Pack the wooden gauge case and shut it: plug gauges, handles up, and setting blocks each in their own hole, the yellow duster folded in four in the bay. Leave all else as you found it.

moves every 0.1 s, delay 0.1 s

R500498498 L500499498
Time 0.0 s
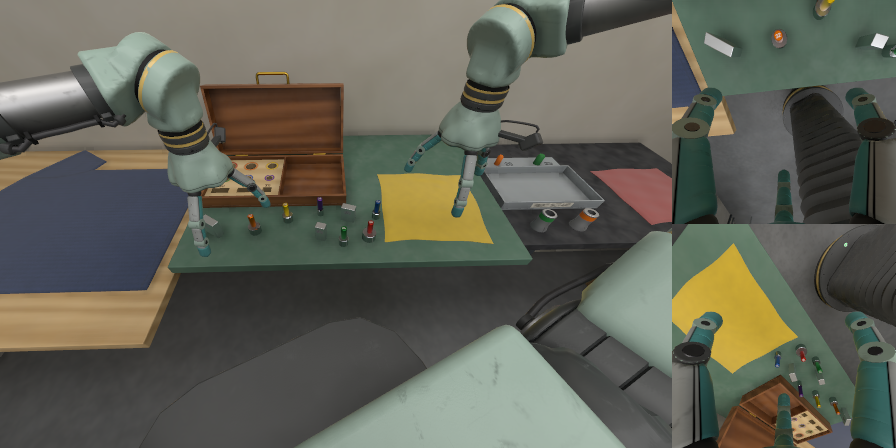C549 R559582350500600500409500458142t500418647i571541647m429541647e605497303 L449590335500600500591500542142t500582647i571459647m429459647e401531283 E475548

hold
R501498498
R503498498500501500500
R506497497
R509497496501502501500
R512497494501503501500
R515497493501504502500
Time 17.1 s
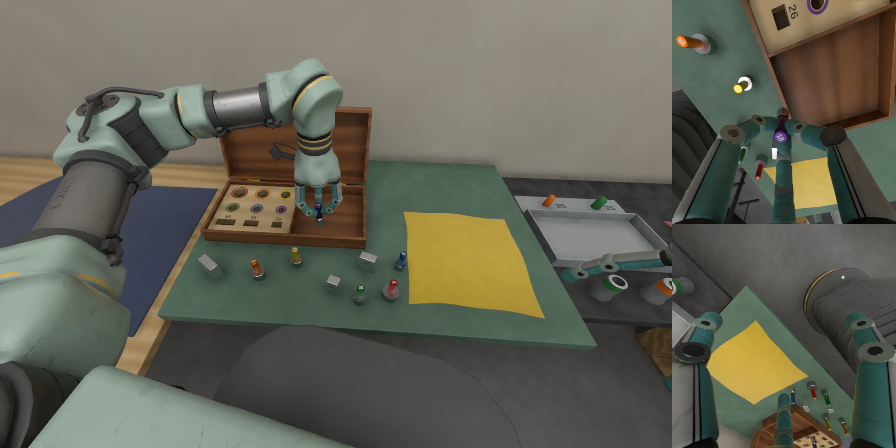C548 R603584284499600500403500474142t500418647i571541647m429541647e646538230 L492600353500600500486500599008t500510646i513492647m491495646e424549335 E515548

L460500547500476500500
L461502545501477500500
L466512539501480500500
L473522530501484501500
L483527518500490501500
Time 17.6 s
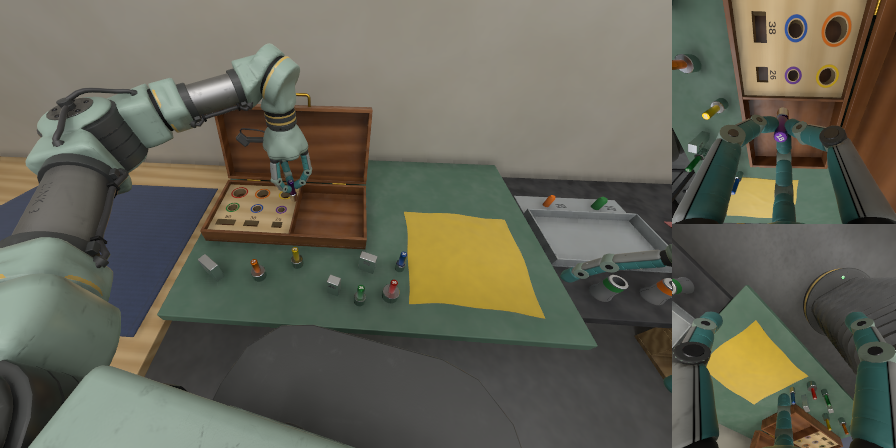C548 R603584284500600500403500474142t500418647i571541647m429541647e646538230 L475602374500600500451500587008t500510646i513492647m491495646e418549332 E515548

L492524508
L497514501
hold
hold
hold
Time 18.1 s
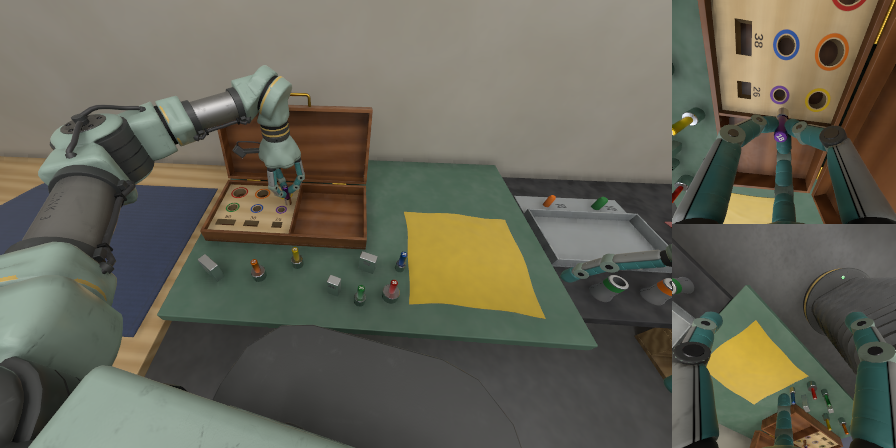C549 R603584284500600500403500474142t500418647i571541647m429541647e646538230 L471611379500600500444500583008t500509646i513492647m491495646e418554332 E515548

L500499499
hold
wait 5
L494500496
L488502494
L485504493t501478486m527513480
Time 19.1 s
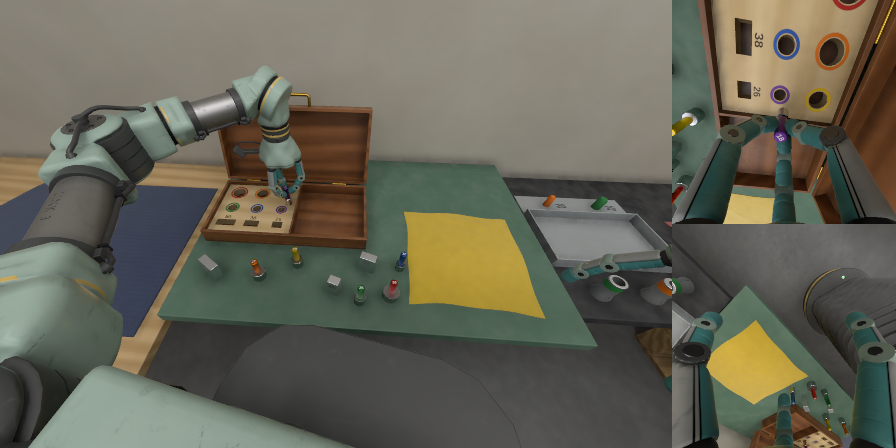C548 R603584284500600500403500474142t500418647i571541647m429541647e646538230 L471611379500600500444500583008t500509646i513492647m491495646e417555332 E515548

L486503494
L491502496
Lt501478486i470520476
Lt501478486
Lt501478486
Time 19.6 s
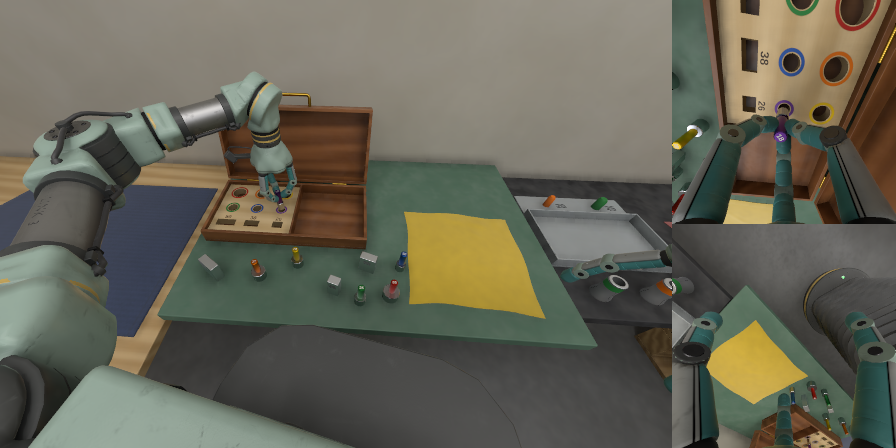C548 R603583284500600500403500474142t500418647i571541647m429541647e646539230 L466613377500600500444500583008t500509646i513492647m491495646e413556330 E515548

L499498499t501478486
Lt501478486
Lt501478486
Lt501478486m526513480
L499500500t501478486
L498501500t502478486
L498502500t502478486
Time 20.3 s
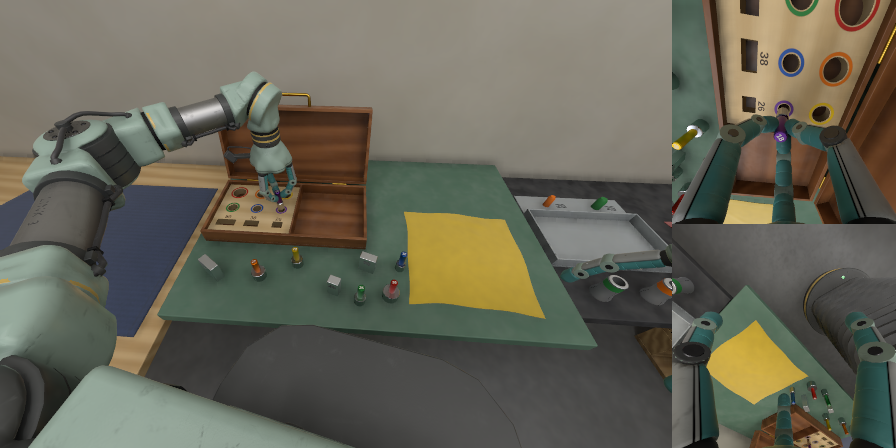C548 R603584284500600500403500474142t500418647i571541647m429541647e646538230 L466613377500600500444500583008t500509646i513492647m491495646e413556330 E515548

L498503500t502478487
L499504499t502478487
L499505499t502478487m526513481
L500505499t502478487
L500505499t502478486
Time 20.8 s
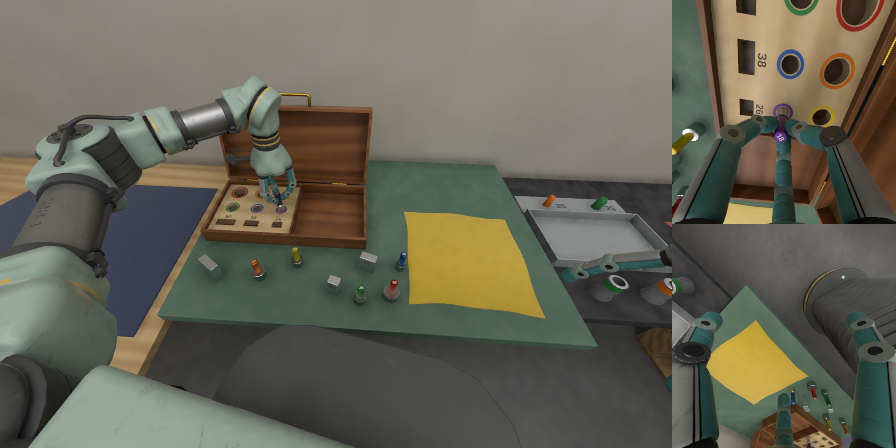C548 R603584284500600500403500474142t500418647i571541647m429541647e646538230 L465616377500600500444500583008t500509646i513492647m491495646e413557330 E515548

L500505499t502478486
L499505499t502478486
L499505499t502478486
L499506499t502478486
L499506499t502478486
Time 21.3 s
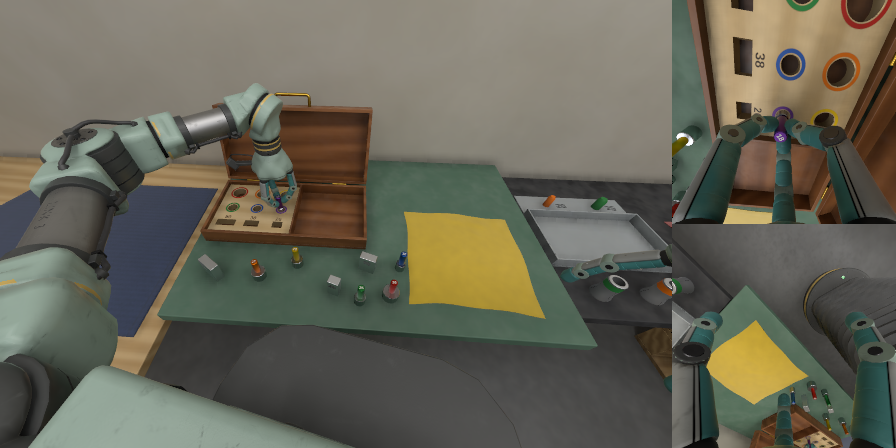C548 R603584284500600500403500474142t500418647i571541647m429541647e646538230 L465618377500600500444500583008t500509646i513492647m491495646e413558330 E515548

Lt502478486
Lt502478486
Lt502478486
Lt502478486
Lt502478486m525512481
Lt502481489i473517480m522511485
L500500499t501492496i488508494m510505495
Lt500501500i501500500m499500500
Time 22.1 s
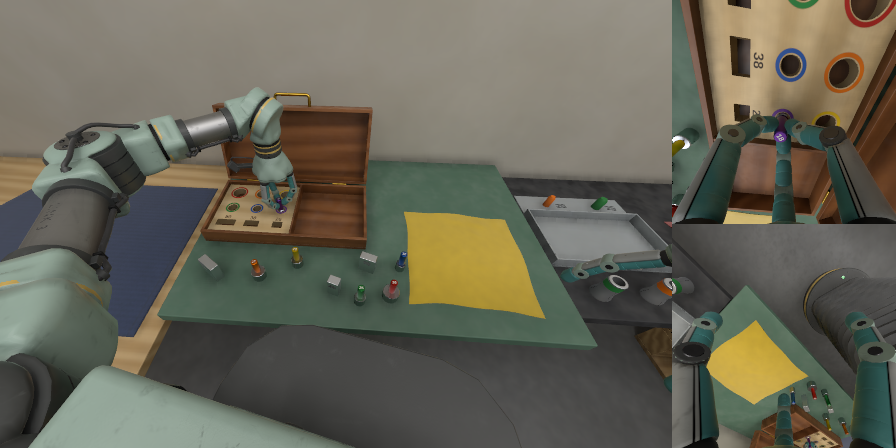C548 R603584284500600500403500474142t500418647i571541647m429541647e646538230 L465620377500600500444500583008t500509646i513492647m491494646e413560330 E515548

Lt500502500i502499500m499499500
L499499498t500503500i502499500m498498500
L499490498t500503499i503499499m497498499
L500479496t500512500i508496499m490494500
L504466486t500513500i508495499m489494500
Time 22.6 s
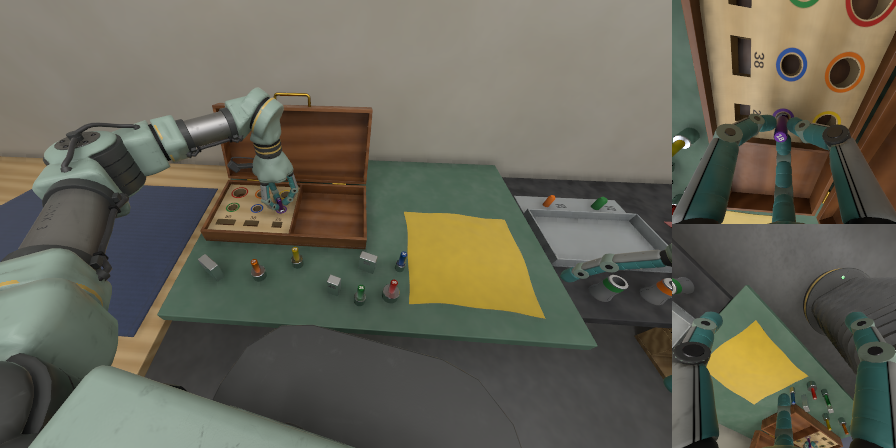C548 R603584284500600500403500474142t500418647i571541647m429541647e646538230 L465620377500600500444500583015t500513646i516491647m488493646e413559330 E515548

L509461473i505497500
L515467457t500504500
L519480446500500499500
L521493440
L521498439
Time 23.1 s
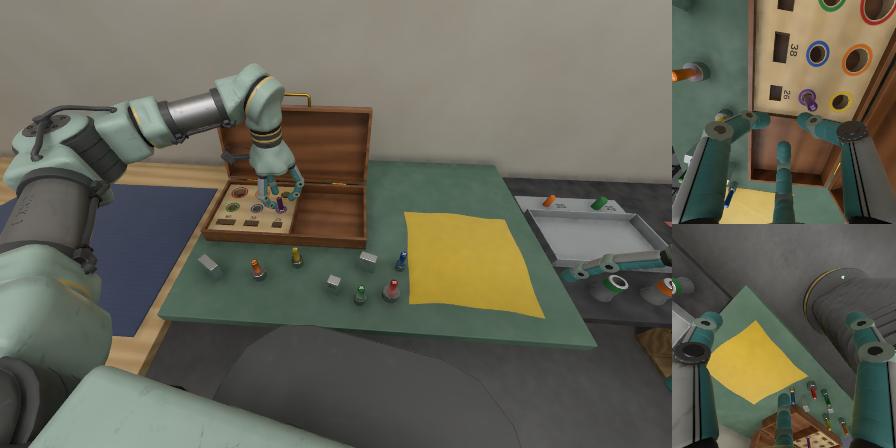C548 R603584284500600500403500474142t500418647i571541647m429541647e646539230 L470606364500600500444500583036t500526647i523487647m478487646e409553329 E515548

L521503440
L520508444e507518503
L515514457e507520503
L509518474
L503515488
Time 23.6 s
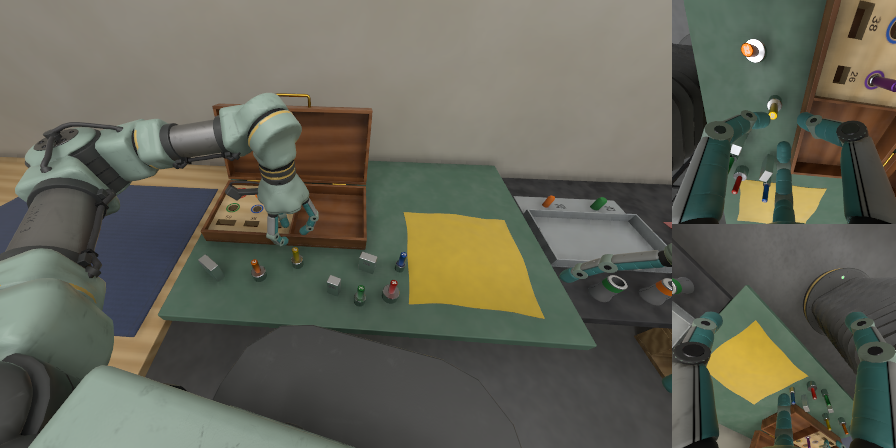C548 R603584284499600500403500474142t500418647i571541647m429541647e646539230 L479609339500600501444500583036t500526647i523487647m477487646e410559329 E515548

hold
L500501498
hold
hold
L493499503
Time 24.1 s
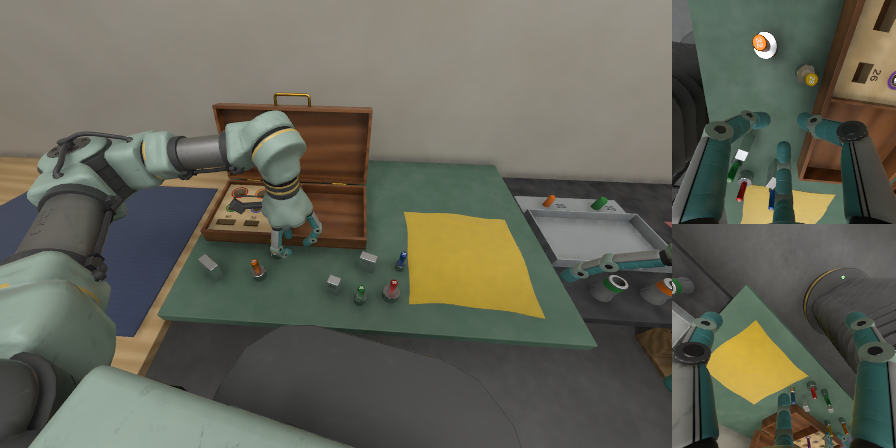C548 R603584284500600500403500474142t500418647i571541647m429541647e646538230 L480612336500600500444500583036t500526647i523487647m477487646e411561329 E515548

L486499506
L478499510
L475498512501500500500
L477498511
L482498508
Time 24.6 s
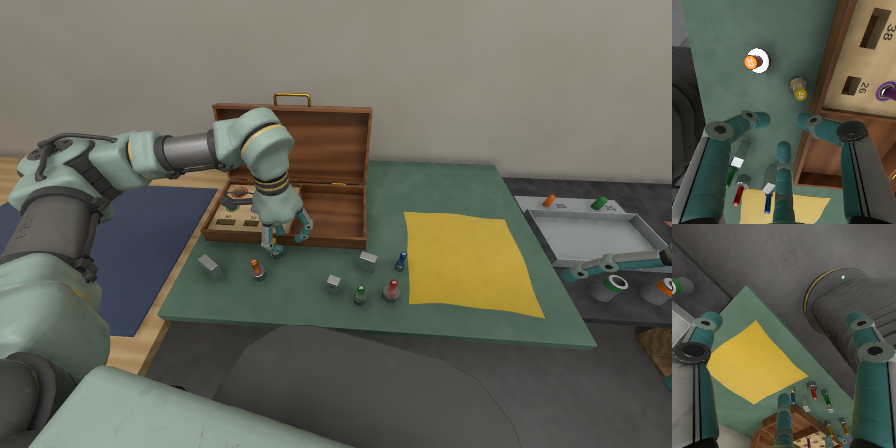C548 R603584284499600500403499474142t500418647i571541647m429541647e646539230 L474612340500600500444500583036t500526647i523487647m477487646e405560326 E515548

L490499504
hold
hold
hold
L495502502
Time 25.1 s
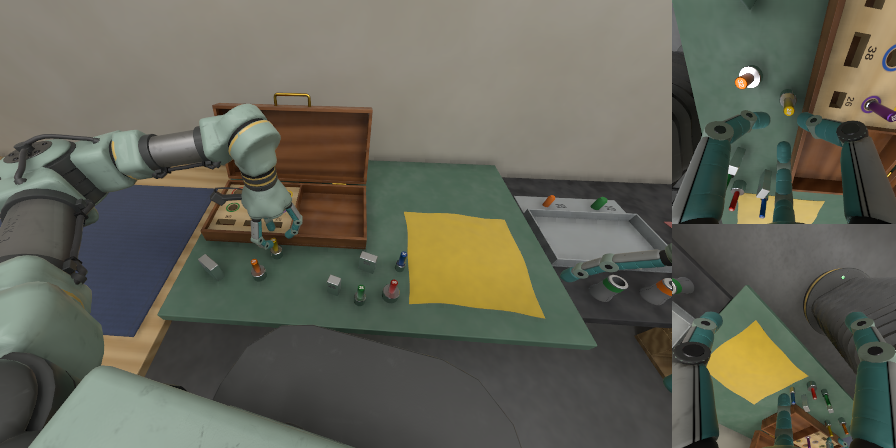C548 R603584284500600500403500474142t500418647i571541647m429541647e646539230 L470612342500600501444500583036t500526647i523487647m477487646e402560324 E515548

L490506505
L487513506499500501500
L488518505
L492519502
L496515500
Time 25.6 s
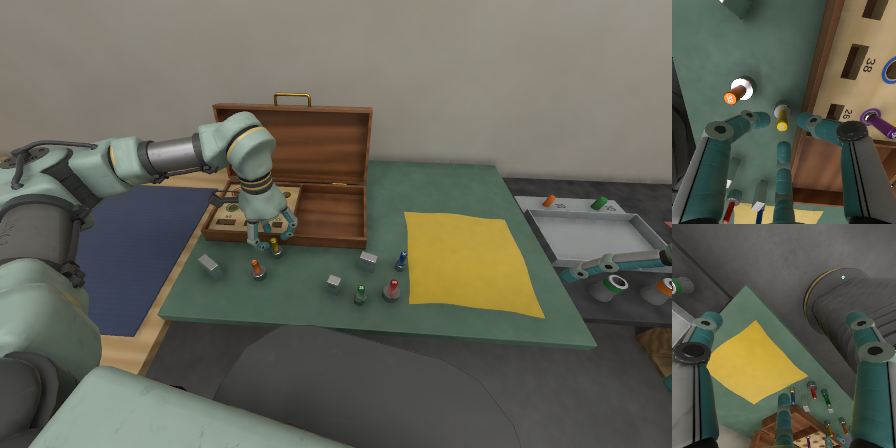C548 R603584284500600500403500474142t500418647i571541647m429541647e646539230 L466618344500600500444500583036t500526647i523487647m477487646e400561322 E515548

L499508499
L500503499
hold
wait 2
L500500499t500495500i495503500m504502500
hold
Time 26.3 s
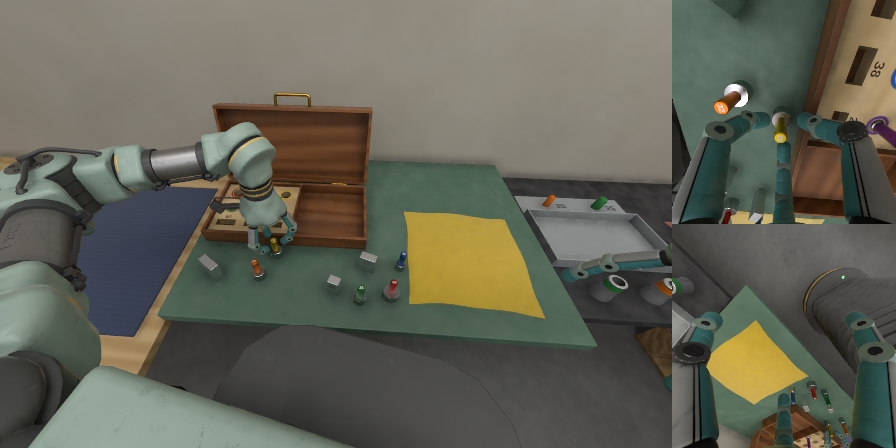C548 R603584284500600500403500474142t500418647i571541647m429541647e646539230 L465621345499600500444500583036t500526647i523487647m477487646e399564322 E515548

Lt500495500i495503500
Lt500495500i495503500m504502500
L499499499t500495500i495503500m504502500
Lt500495500i495503500m504502500
Lt500495500i495503500m504503500
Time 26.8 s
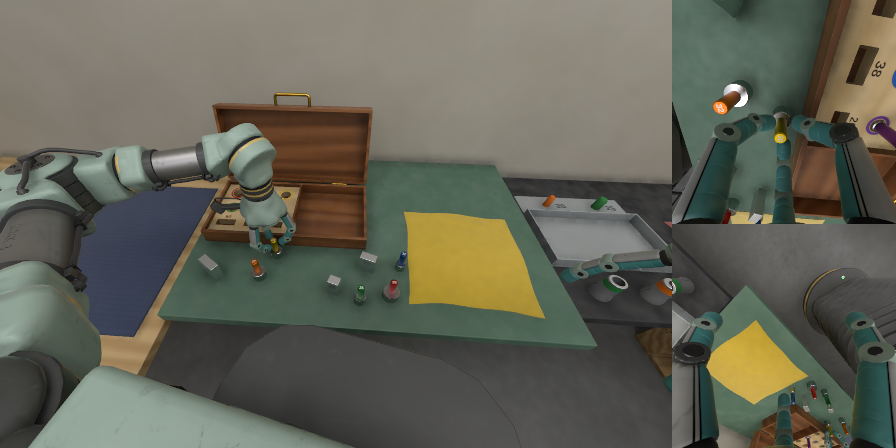C548 R603584284500600500403500474142t500418647i571541647m429541647e646539230 L466621344499600500444500583022t500518647i516491647m483490646e399564322 E515548

Lt500495500i495503500m504503500
Lt500495500i495503499m504503500
Lt500495500i499500499m499500500
Lt500495500
Lt500497500
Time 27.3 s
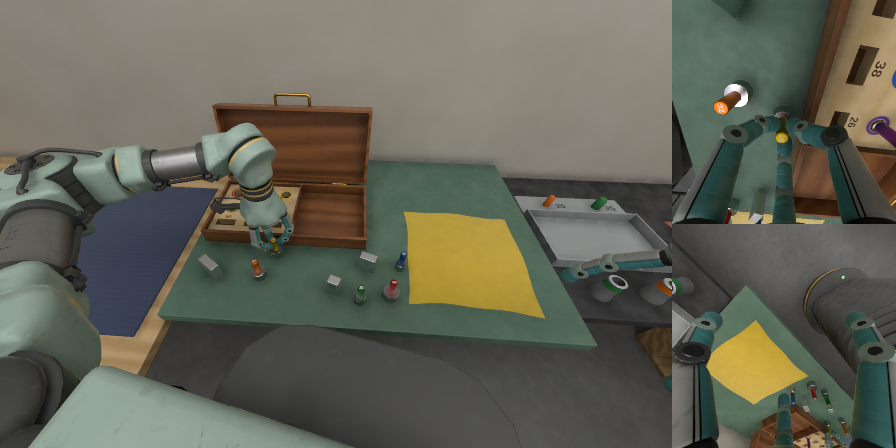C548 R603584284500600500403500474142t500418647i571541647m429541647e646539230 L466621344499600500444500583011t500511647i512494647m485492647e399564322 E515548

Lt500493496i487508493m514507493
Lt500487492i478513487m523512487
Lt500486491i477513485m524513486
Li478511486
Lt500486491i477511485m523511486
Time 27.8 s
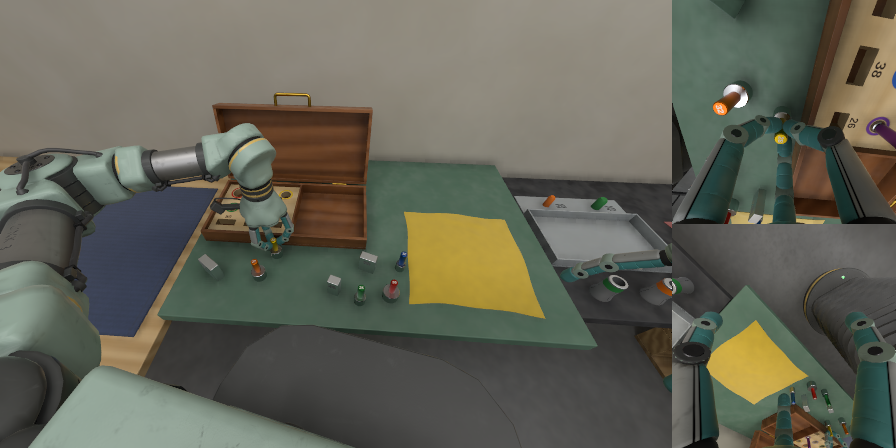C548 R603584284500600500403500474142t500418647i571541647m429541647e646538230 L465621344499600500444500583007t500507646i511495646m486493646e399564322 E515548

hold
Lt500485491m524511485
Li476511484
Lt500485490i475511483m525512484
L500497499t500484490m526512483
L500488499i474512482
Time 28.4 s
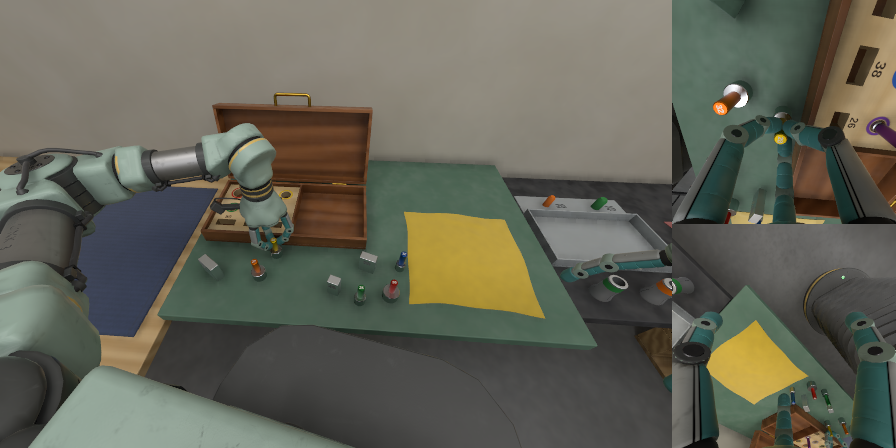C548 R603584284500600500403500474142t500418647i571541647m429541647e646538230 L465621344499600500444500583007t500507645i511495646m486493646e399564322 E515548

L500476499t500484490i473512482m527513482
L499460501t500483489i473512481
L499450505i472512480m528513481
L499451521t500481488i470513478m530514479
L500460537500499500500
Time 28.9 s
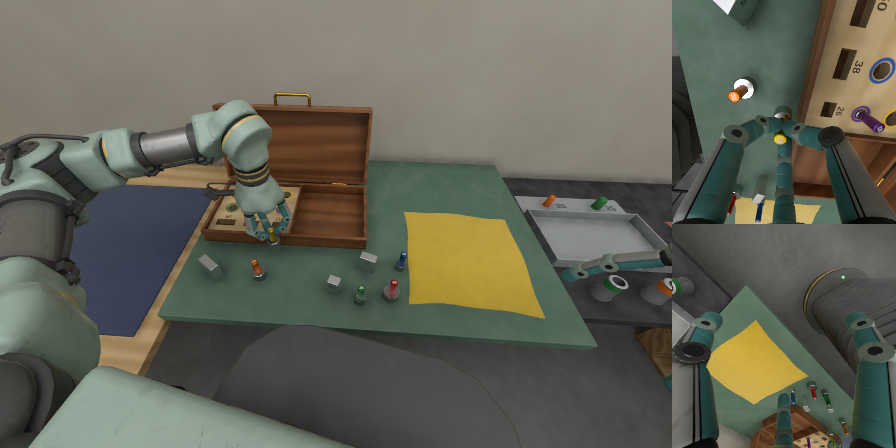C548 R603584284500600500403500474142t500418647i571541647m429541647e646538230 L465610345499600500444500583007t500507645i511495646m486493646e399557322 E515548

L500477551
L500489558t500482488m531514478
L500497561501499500500
L499498562
L499501560501499499500
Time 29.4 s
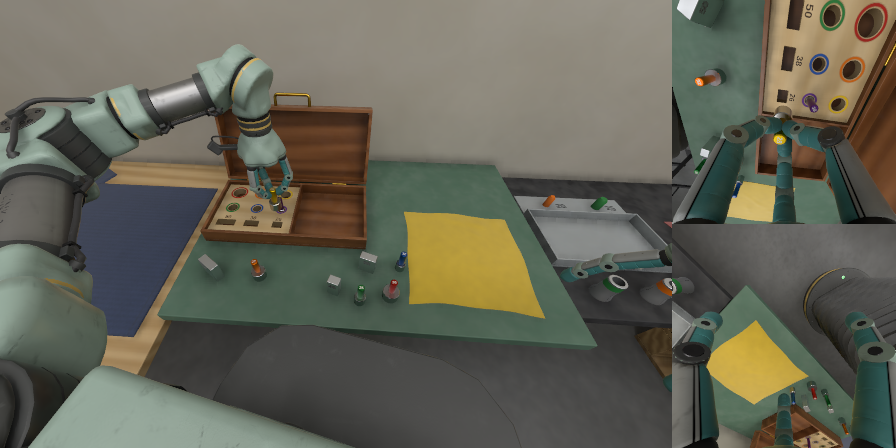C548 R603584284500600500403500474142t500418647i571541647m429541647e646538230 L466600367500600499443501582006t500506645i510495646m486493646e408549328 E515548

L499505557501499500500
L500516547
L500526535502499500500
L499531519
L499527508i469512477m531513478
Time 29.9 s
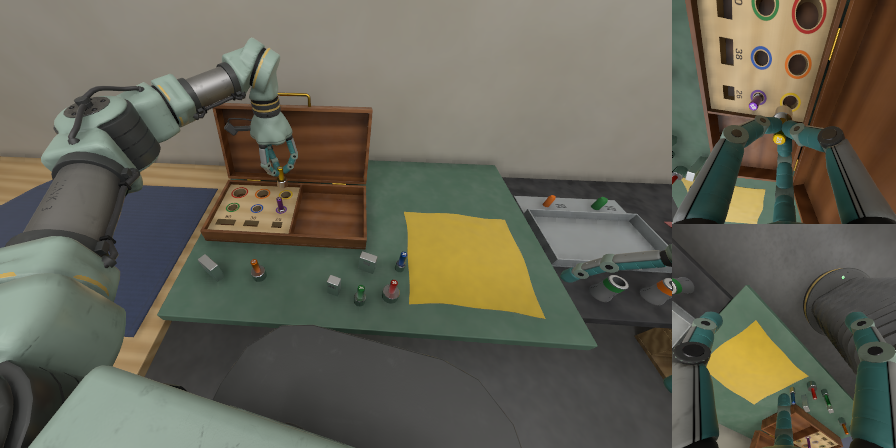C549 R603584284500600500403500474142t500418647i571541647m429541647e646538230 L466604391500600499442501581006t500506645i511495646m486493646e423550334 E515548

L499516501
hold
hold
hold
hold
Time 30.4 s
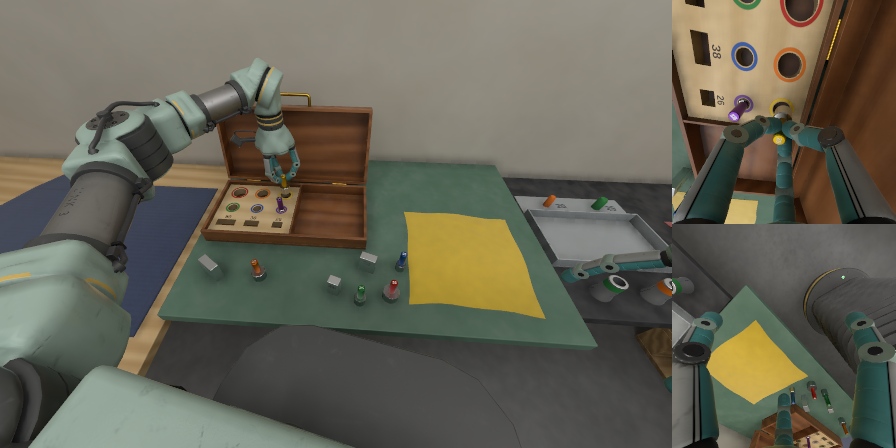C548 R603584284500600500403500474142t500418647i571541647m429541647e646539230 L466612393500600501441500581006t500506645i510495646m486493646e425554335 E515548

L499501498
L499503498
L499505497t500483489m532513477
L499505497
L499504498
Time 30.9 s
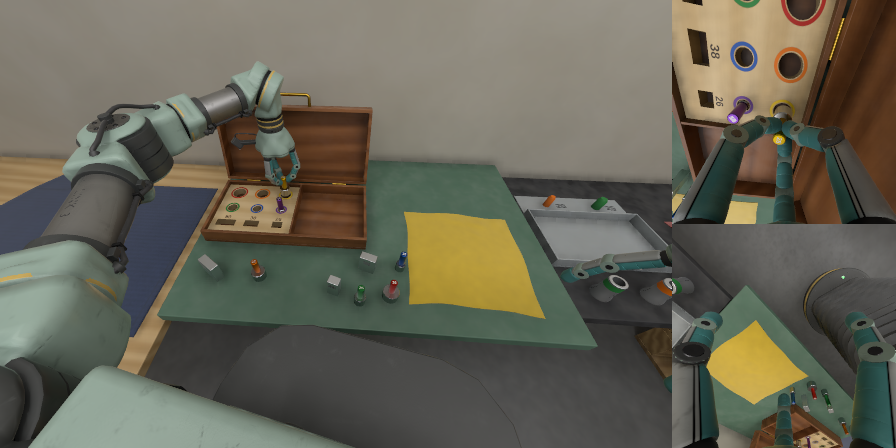C548 R603584284500600500403500474142t500418647i571541647m429541647e646539230 L466614393500600500441500581006t500506645i510495646m486493646e424555335 E515548

L499503499
L500503499
L500504498
L500505498t500484490i469511478
L499506499
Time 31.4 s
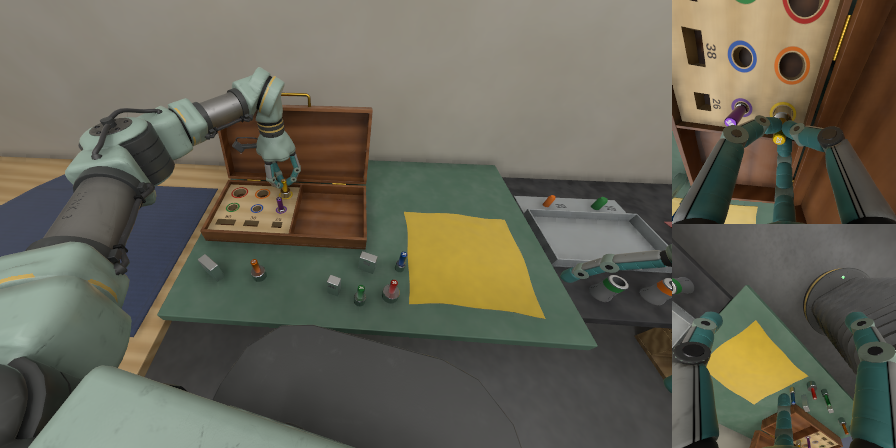C548 R603584284500600500403500474142t500418647i571541647m429541647e646539230 L466616393500600501441500581006t500506645i511495646m487493646e424557335 E515548

L499506499
L499505499
L500505499
L500505499
L500506498
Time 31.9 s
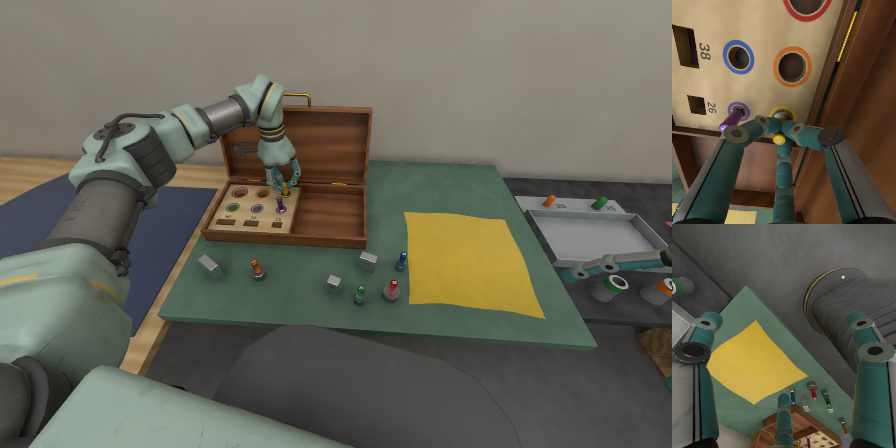C548 R603584284500600500403500474142t500418647i571541647m429541647e646539230 L466619393500600501441500581006t500506645i511495646m487493646e424558335 E515548

L500504498
hold
Lt500485491i468510478m532512478
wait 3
L500502498
L499502499
L499503499
L499504499
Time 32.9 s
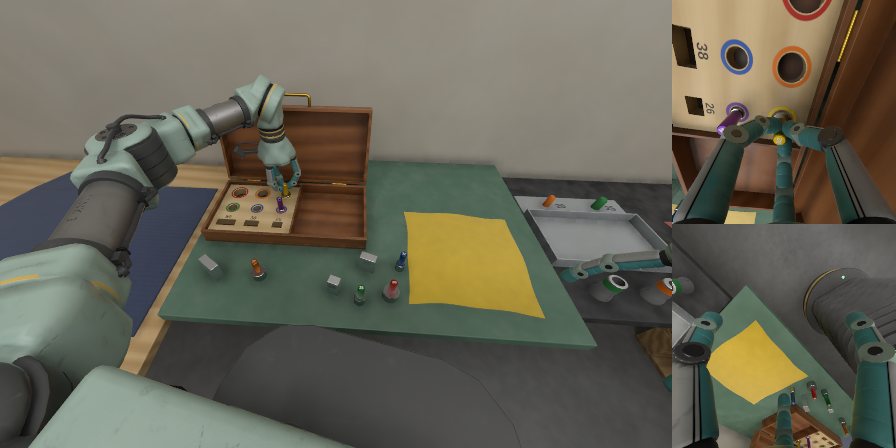C548 R603584284500600500403500474142t500418647i571541647m429541647e646539230 L466619393501600501441500581006t500506645i510495646m487493646e425559335 E515548

L500504498
hold
hold
L499503498
L499497498t500486492i468510477
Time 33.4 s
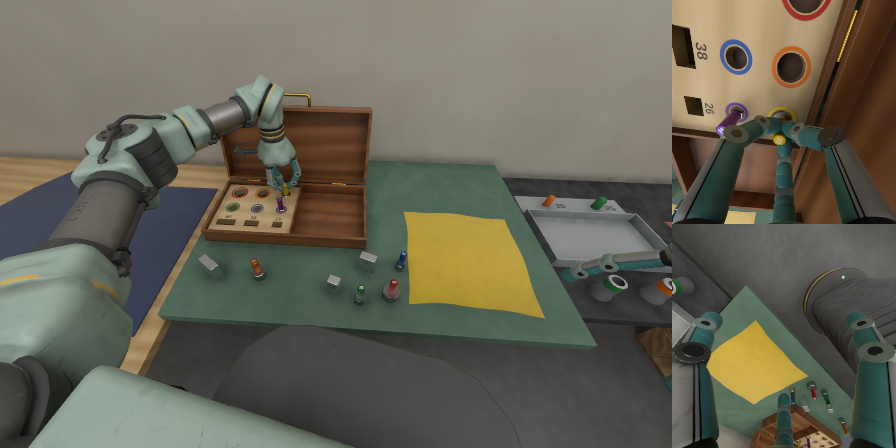C548 R603584284500600500403500474142t500418647i571541647m429541647e646539230 L466620393501600501441500581006t500506645i510495646m487493646e425559335 E515548

L499491499
L500487499
L500484499
L500485499i467510477m533512477
L500487499
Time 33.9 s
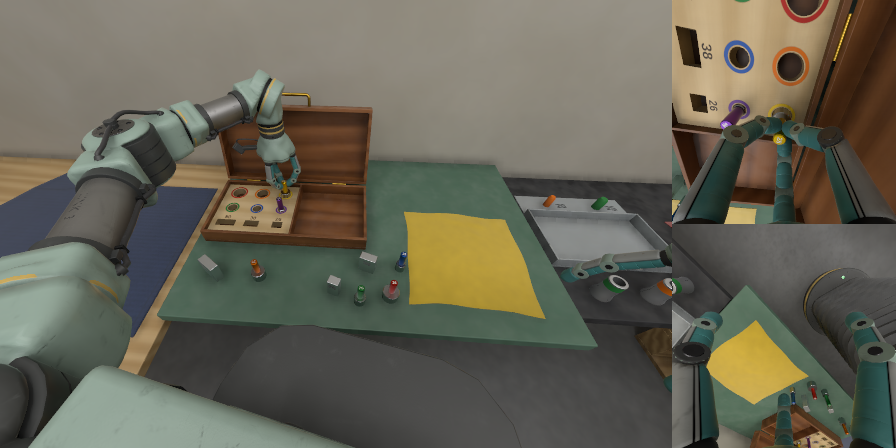C549 R603584284500600500403500474142t500418647i571541647m429541647e646538229 L466617393500600500441500581006t500506645i510495646m487493646e424557334 E515548

L501491499
hold
hold
hold
hold
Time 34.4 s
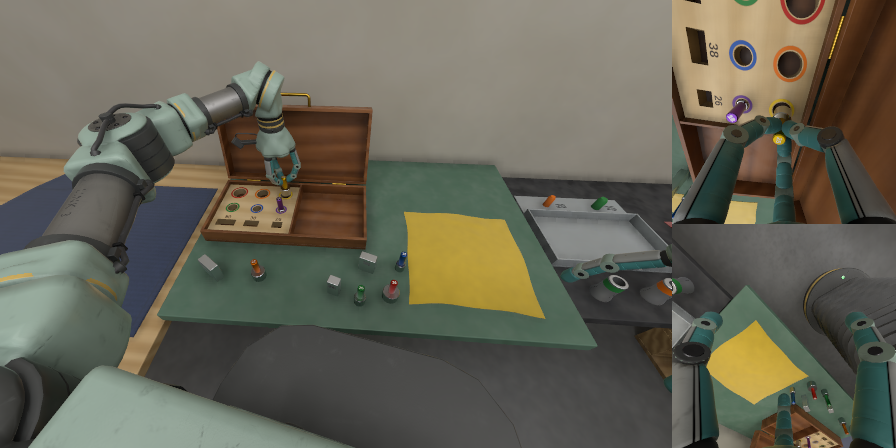C549 R603584284500600500403500474142t500418647i571541647m429541647e646539229 L466613393500600501441500581006t500506645i511495646m487493646e425555335 E515548

L498499498t500487492i467509476m532512477
L498500498
L498502497
L499503498
L499505498
L499505499
